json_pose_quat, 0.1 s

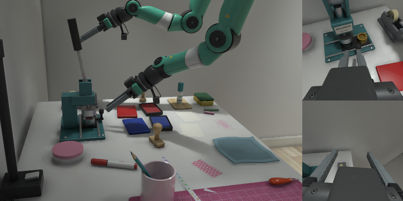R 535 -200 282, 84 0 -54, 0 -100 0, 80. L 403 29 78, 77 -2 -64, -2 -100 0, 20. Base. Camera 317 1036 491, -6 -93 -35, -100 4 5
{"right": {"position": [0.535, -0.200, 0.282], "rotation": [0.000, -0.878, 0.000, -0.479], "gripper": 0.080}, "left": {"position": [0.403, 0.029, 0.078], "rotation": [0.004, 0.906, -0.011, 0.424], "gripper": 0.020}, "base": [0.000, 0.000, 0.000]}

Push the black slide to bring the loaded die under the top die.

{"left": {"position": [0.359, 0.040, 0.113], "rotation": [0.023, 0.894, -0.045, 0.446], "gripper": 0.052}}
